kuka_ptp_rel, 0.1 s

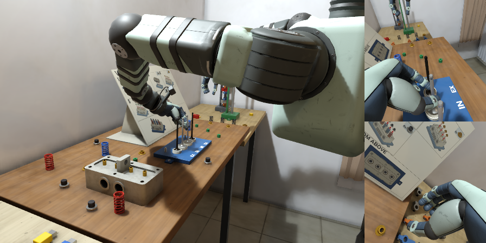R joints 119 33 37 64 29 -19 -54, 676 -310 154, 0 1 -100, 98 18 0, 30, tips 13 18 105, 18 61 105, 3 61 105, -10 61 102. L joints 103 18 40 75 -13 -41 -35, 508 -15 84, -54 -39 -74, -58 81 -1, 6, tips 13 -26 104, 13 -51 106, 6 -36 62, -8 -34 55. Torso joints 714. Base. Camera -137 584 350, 72 -64 -27, -66 -75 3

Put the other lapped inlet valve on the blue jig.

R: GRIP(29.8)
L: GRIP(0.0)
L: SET_thumb({thumb_x 0.1, thumb_y -1.7, thumb_z 0.0})
L: SET_index({index_x 0.4, index_y 1.4, index_z 0.0})
